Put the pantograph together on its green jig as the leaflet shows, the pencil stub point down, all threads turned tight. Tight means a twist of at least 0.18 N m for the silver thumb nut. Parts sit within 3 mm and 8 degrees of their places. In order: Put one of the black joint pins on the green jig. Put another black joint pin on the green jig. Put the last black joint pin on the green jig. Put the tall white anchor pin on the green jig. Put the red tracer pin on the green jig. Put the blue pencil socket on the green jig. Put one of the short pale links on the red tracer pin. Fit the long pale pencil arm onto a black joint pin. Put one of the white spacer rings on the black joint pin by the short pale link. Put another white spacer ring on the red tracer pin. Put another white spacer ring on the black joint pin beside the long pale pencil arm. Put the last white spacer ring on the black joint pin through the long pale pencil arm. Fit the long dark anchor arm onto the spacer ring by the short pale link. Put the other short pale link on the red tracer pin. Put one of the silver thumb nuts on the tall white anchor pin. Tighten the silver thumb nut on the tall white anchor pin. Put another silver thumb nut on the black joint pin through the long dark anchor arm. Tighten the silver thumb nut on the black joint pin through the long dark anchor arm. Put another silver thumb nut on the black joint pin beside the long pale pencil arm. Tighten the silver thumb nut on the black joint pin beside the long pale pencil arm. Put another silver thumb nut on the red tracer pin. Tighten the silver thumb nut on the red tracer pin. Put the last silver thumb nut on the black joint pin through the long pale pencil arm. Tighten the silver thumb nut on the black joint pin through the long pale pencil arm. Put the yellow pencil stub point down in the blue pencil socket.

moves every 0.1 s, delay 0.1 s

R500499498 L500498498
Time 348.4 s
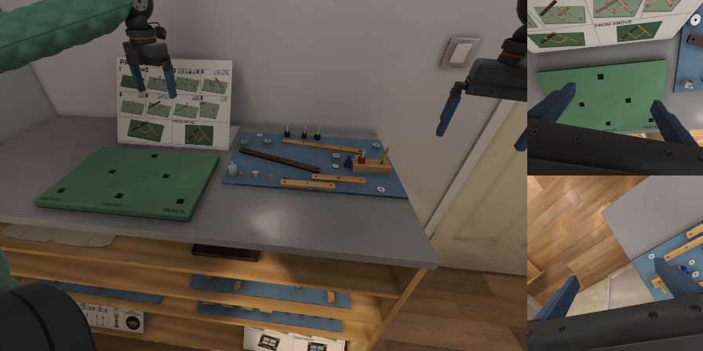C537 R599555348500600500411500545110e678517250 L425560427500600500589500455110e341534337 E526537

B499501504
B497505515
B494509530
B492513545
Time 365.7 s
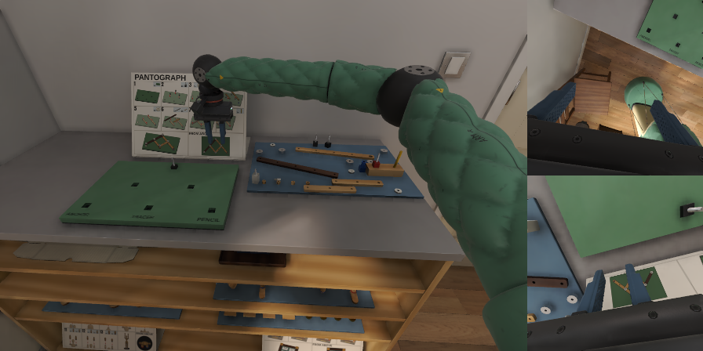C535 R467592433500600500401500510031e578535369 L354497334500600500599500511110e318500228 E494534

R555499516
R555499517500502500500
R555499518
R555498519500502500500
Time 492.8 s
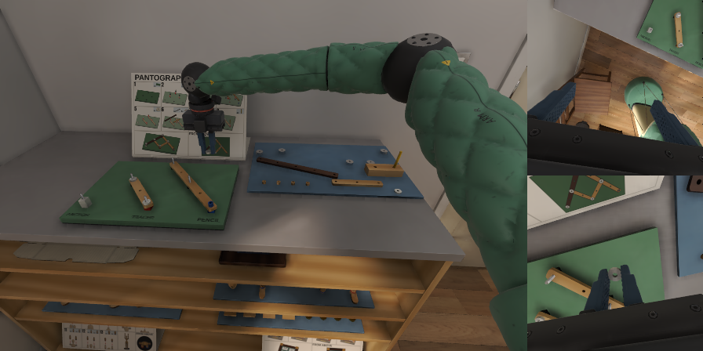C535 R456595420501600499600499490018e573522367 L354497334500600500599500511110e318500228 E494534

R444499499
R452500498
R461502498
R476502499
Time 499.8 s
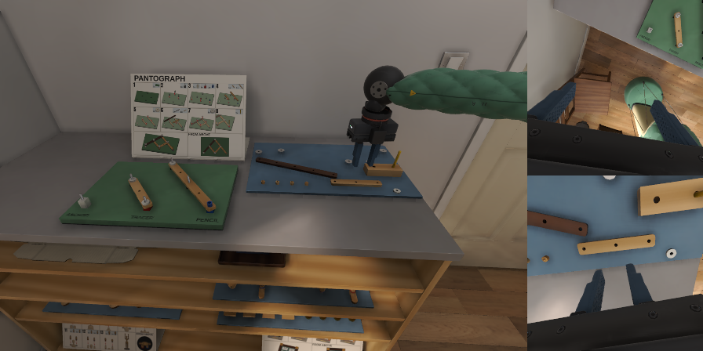C535 R575593398500600500600500505033e668530315 L353497335500600500599500511110e317500228 E494534

R553501491500499500500
R548505492500498500500e518511473
R538512493
R526517495
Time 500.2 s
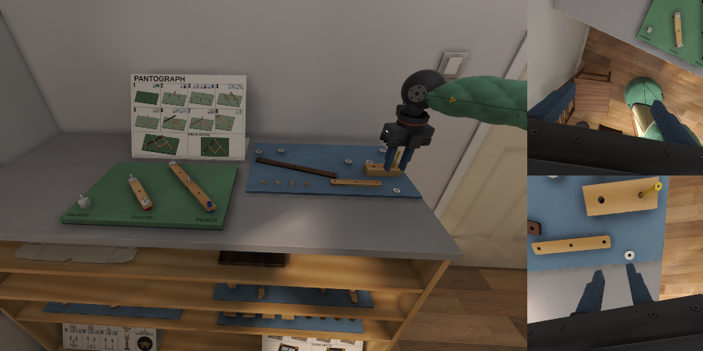C535 R596595395499600500600501507033e678537301 L353497335500600500599500511110e316500229 E494534

R514521497
R506522499
R501518499
R500511499
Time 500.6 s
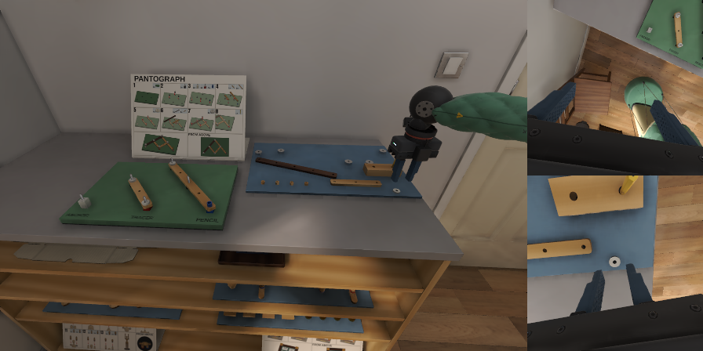C535 R601604394500600500600500507033e681541296 L353497335500600500599500511110e316500229 E494534

R500504498
hold
R500499499
hold
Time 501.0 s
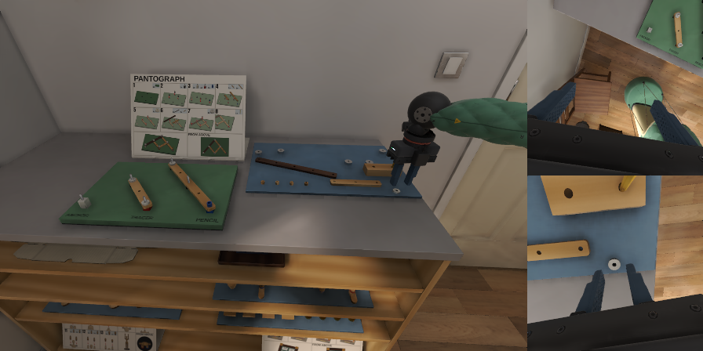C535 R601606394500600500600500507033e681542296 L353497335500600500599500511110e316500229 E494534

hold
hold
R500502499
R500506499
R500511500
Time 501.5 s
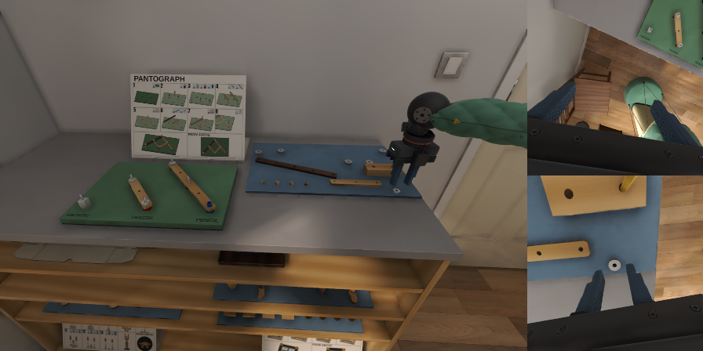C535 R601606394500600500600500507033e681542296 L353497335500600500599500511110e317500229 E494534

R500514500
R500512499
R500509499
hold
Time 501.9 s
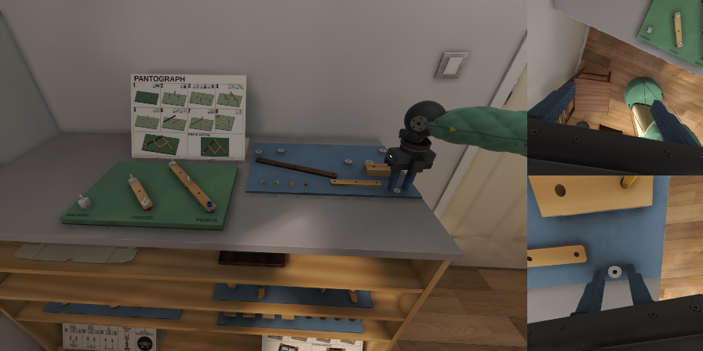C535 R601612394500600500600500507033e681543297 L353497335500600500599500511110e317500229 E494534

R500500499
hold
hold
R500499499500499500467
hold
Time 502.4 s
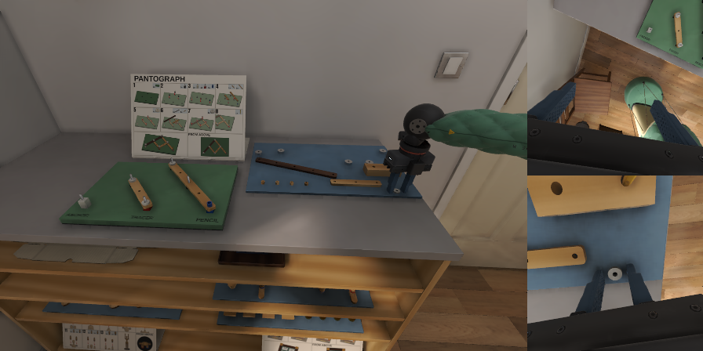C535 R601613394500600500600500507033e681544297 L353497335500600500599500511110e317500229 E494534

hold
hold
hold
hold
